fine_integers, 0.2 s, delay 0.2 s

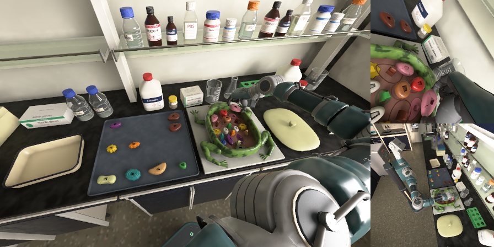R 377 -595 96, 3 -19 -98, 99 17 0, 38, tips 14 12 124, 15 85 125, 6 44 65, -10 42 58, -21 41 52. Base. Head -38 49. Camera 112 -55 601, 51 -40 -76, -61 -79 0
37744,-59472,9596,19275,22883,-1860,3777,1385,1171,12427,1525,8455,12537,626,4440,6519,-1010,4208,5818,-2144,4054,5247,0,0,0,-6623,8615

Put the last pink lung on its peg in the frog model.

37444,-60629,6665,19423,22669,-1980,2236,1477,1789,12437,1539,7821,12523,624,4440,6508,-998,4146,5832,-2076,4063,5309,2,-11,0,-6595,8615
